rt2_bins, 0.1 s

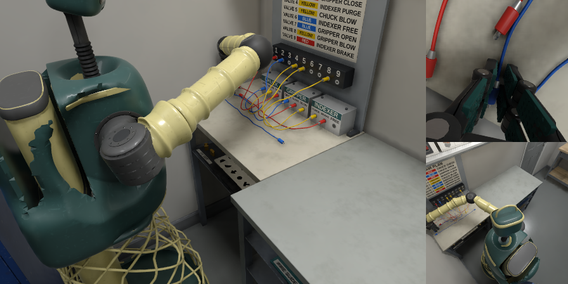R 695 388 888, 0 0 -100, -94 -34 0, 12. Base. Camera -24 -911 1585, 35 75 -56, 88 -47 -9

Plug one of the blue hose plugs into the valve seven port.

0 128 128 132 128 128 128 255 128 128 128
